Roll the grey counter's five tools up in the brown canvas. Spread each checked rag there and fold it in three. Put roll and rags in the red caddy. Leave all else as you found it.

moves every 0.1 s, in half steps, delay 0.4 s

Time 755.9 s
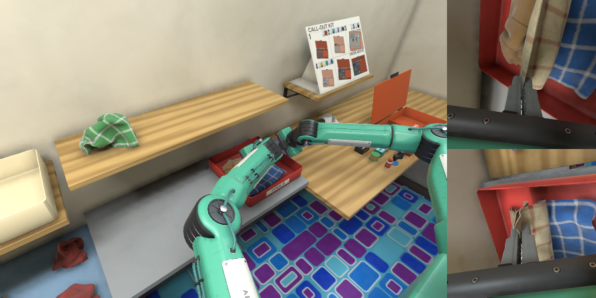C538 R555669464463577551545563437003e659611397 L516668436462577551546564438003e494609326

R509514482493500496500 L510512481494500494500
R512514481492500494500 L510512481491500495500
R512514481492500494500 L513514480491500495500
R512514481492500494500 L513516480492500494500e504508502
R513512480492500494500 L510514481492500494500
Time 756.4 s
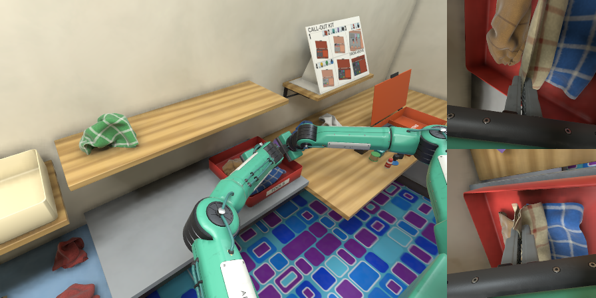C538 R557674461465580548547560435003e660612397 L518672433465580548548560435003e493611326

R512512481494500494500 L510512481492500494500
R509512482493500496500 L509512482494500494500
R508512484493500496500 L508512484494500494500
R508510484494500494500e495496502 L510510485494500494500
R510510485494500494500e495496502 L510510485495500497500
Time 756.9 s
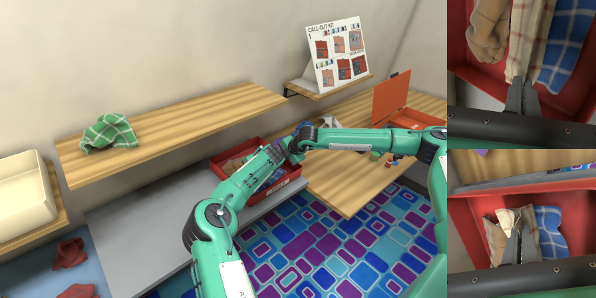C538 R560678456470586542551551431003e661612397 L522677428470586541551551431003e492612326

R507510486496500495500e497498501 L507510486495500497500
R506510489496500498500 L507510488
R504506493496500498500 L503508490498500499500
R504504493 L502506492498500499500
R501502494 L501502494
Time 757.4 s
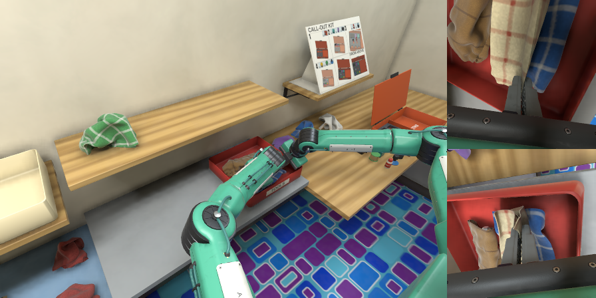C538 R563682453473589537552546428003e661612397 L524681425473589537553546428003e492614326

R500500496 L500500496
hold
hold
hold
hold
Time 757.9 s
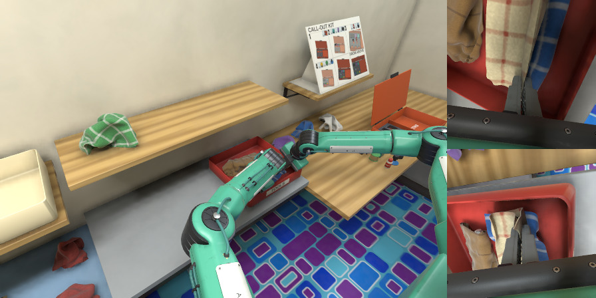C538 R564684451474590535553544427003e661612397 L525683424474590535553544428003e492615326

hold
R498496495
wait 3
R499498497498500499511 L500498496499500497511
R499500497496500498513 L500498496496500495513
R501500494492498494500 L503498495490500493500
R506500494486498488500 L506500492486502488500
R506498492481500485500 L508498489481502485500
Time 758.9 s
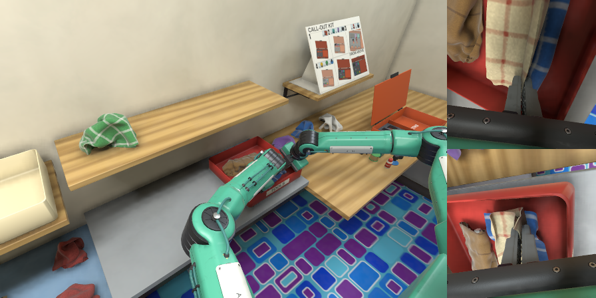C538 R564684451474590535553544427003e661612397 L525683424474590535553544428003e492615326

R507498488477500483500 L507498486479500484500
R507494486477500483500 L507494486479500484500
R507490486481500485504 L507490486481500485504
R507482488487500491500 L507484488487500491500
R505476491 L503476490494500494500
